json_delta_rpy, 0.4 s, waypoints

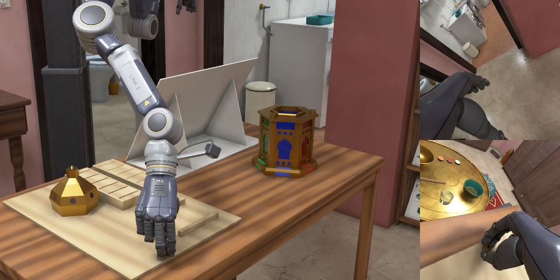R 228 -730 23, 0 0 -100, -6 -100 0, 8, tips 15 35 125, 24 57 126, 6 59 125, -10 41 66, -22 39 59. L 244 548 355, 0 0 -100, -50 -86 0, 96, tips 15 12 123, 21 -106 124, 4 -106 125, -13 -107 122, -28 -104 102. Base. Camera 283 -1621 553, 3 94 -33, 100 -3 1

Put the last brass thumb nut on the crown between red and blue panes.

{"right": {"position": {"x": 2.2, "y": 1.3, "z": 13.8}, "grip": 0.00, "thumb": {"thumb_x": 1.7, "thumb_y": 19.6, "thumb_z": -7.3}, "index": {"index_x": -2.0, "index_y": -8.2, "index_z": -3.3}, "middle": {"middle_x": -1.0, "middle_y": -9.0, "middle_z": -5.0}, "ring": {"ring_x": 0.0, "ring_y": 0.0, "ring_z": -5.3}, "little": {"little_x": 1.0, "little_y": 1.4, "little_z": -4.3}}, "left": {"position": {"x": 0.2, "y": -0.2, "z": 0.1}, "rotation": {"roll": -0.1, "pitch": 0.0, "yaw": 0.0}}}
